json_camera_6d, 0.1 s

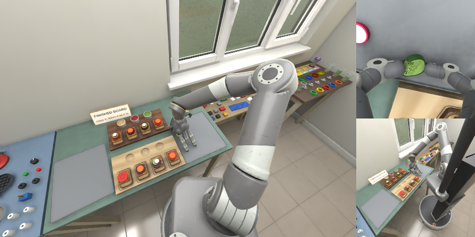R 8 113 882, 2 63 78, 63 60 -50, 27, tips 0 -28 157, 30 116 165, 0 23 159, -30 112 168. Base. Camera 777, 0 -61 -79
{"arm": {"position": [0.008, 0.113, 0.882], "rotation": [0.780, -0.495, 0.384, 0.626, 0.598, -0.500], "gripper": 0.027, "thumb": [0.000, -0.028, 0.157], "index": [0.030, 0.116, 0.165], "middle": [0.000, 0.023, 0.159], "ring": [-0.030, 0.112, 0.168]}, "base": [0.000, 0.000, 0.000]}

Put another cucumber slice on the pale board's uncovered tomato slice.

{"arm": {"position": [0.007, 0.113, 0.882], "rotation": [0.780, -0.495, 0.384, 0.626, 0.600, -0.499], "gripper": 0.010, "thumb": [0.000, -0.023, 0.156], "index": [0.030, 0.108, 0.170], "middle": [0.000, 0.018, 0.158], "ring": [-0.030, 0.109, 0.170]}, "base": [0.000, 0.000, 0.000]}
